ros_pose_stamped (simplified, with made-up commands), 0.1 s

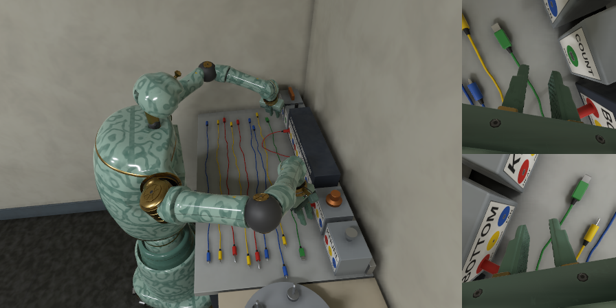R 554 -275 94, 19 -35 -92, -88 -48 0, 26. L 656 353 93, 27 28 -92, 71 -71 0, 26. Base. Camera 217 -813 989, 12 72 -68, 97 -23 -7
right_pose: {position: {x: 0.5539, y: -0.2748, z: 0.0940}, orientation: {x: 0.843, y: -0.498, z: 0.175, w: 0.102}}
right_gripper: {position: 0.0256}
left_pose: {position: {x: 0.6561, y: 0.3532, z: 0.0927}, orientation: {x: -0.906, y: -0.374, z: -0.183, w: 0.077}}
left_gripper: {position: 0.0256}
base: {forward: 0.0000, left: 0.0000, turn_left: 0.000}

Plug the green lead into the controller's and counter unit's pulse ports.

right_pose: {position: {x: 0.5429, y: -0.2993, z: 0.0913}, orientation: {x: 0.785, y: -0.585, z: 0.163, w: 0.120}}
left_pose: {position: {x: 0.6532, y: 0.3778, z: 0.0901}, orientation: {x: -0.858, y: -0.474, z: -0.173, w: 0.097}}
